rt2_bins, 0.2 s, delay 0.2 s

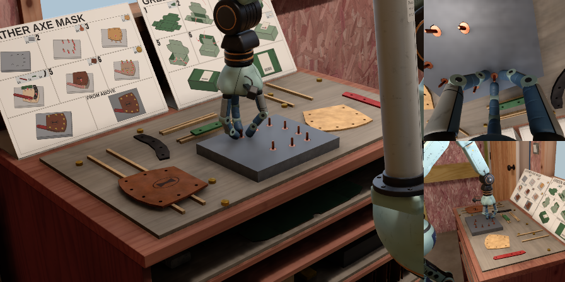R 412 67 48, 0 0 -100, 82 58 0, 18, tips 0 -17 146, 15 9 146, -14 8 146. Base. Camera -636 973 630, 72 -57 -40, -63 -77 -4

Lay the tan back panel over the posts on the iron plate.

0 124 115 141 125 133 114 194 128 125 128 131 130 128 126 129 128 128 128 128
